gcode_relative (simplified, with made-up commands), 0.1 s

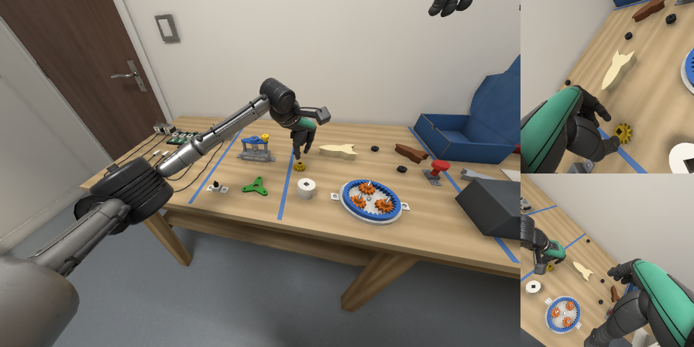R 520 -142 388, 0 1 -100, 99 16 1, 96, tips 15 -12 123, 21 106 124, 4 106 125, -13 107 122, -28 104 102. L 668 29 70, 0 1 -100, -87 50 0, 14, tips 15 -26 124, 15 -68 126, 6 -43 74, -10 -40 66, -21 -39 60. Base. Camera 204 24 385, 72 23 -66, 25 -97 -7

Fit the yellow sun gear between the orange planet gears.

T2 G91 G1 X2.4 Y0.6 Z-4.5 A0.0 B0.0 C-2.5 S16.4
T2 M100 (thumb) -0.2 2.5 -0.1
T2 M100 (index) 0.1 -2.4 -1.0
